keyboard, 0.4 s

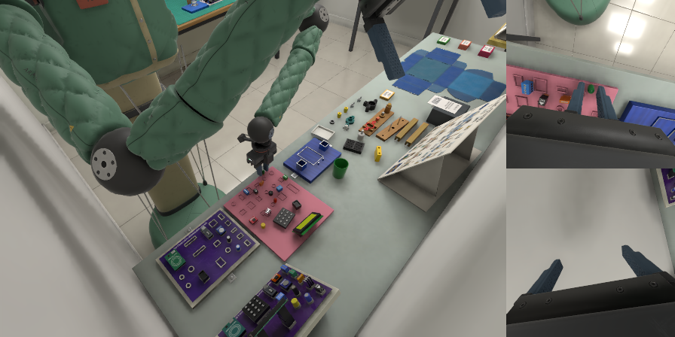R 191 157 306, 28 57 -77, -33 81 48, 110. L -13 835 700, 0 100 0, 72 0 69, 23. Camera 1649, -5 76 65, 100 6 0

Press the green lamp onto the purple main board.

L> f2 x23
